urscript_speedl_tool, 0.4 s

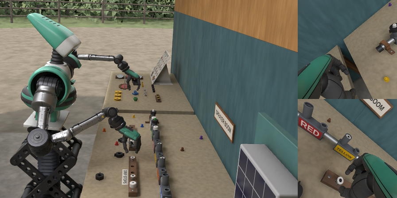R -50 709 1540, 0 100 1, 100 0 2, 18, tips 15 24 124, 15 70 126, 7 43 74, -10 40 66, -21 39 60. L -76 603 2300, 1 100 0, -100 1 -5, 23, tips 15 -20 124, 15 -73 125, 7 -43 74, -10 -40 66, -21 -39 60. Base. Camera 1632, 1 28 96, 100 -4 0

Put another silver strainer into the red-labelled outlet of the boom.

speedl(in_tool([0.001, 0.007, 0.024, 0.00, 0.00, 0.00]), a=5) # right
rq_move(209) # right
set_thumb([0.000, 0.000, 0.000]) # right
set_index([0.000, 0.000, 0.000]) # right
set_middle([0.000, 0.000, 0.000]) # right
set_ring([0.000, 0.000, 0.000]) # right
set_little([0.000, 0.000, 0.000]) # right
speedl(in_tool([0.000, 0.000, 0.000, 0.00, 0.00, 0.00]), a=5) # left
rq_move(194) # left
set_thumb([0.000, 0.000, 0.000]) # left
set_index([0.000, 0.000, 0.000]) # left
set_middle([0.000, 0.000, 0.000]) # left
set_ring([0.000, 0.000, 0.000]) # left
set_little([0.000, 0.000, 0.000]) # left
set_base([0.000, 0.000, 0.000])
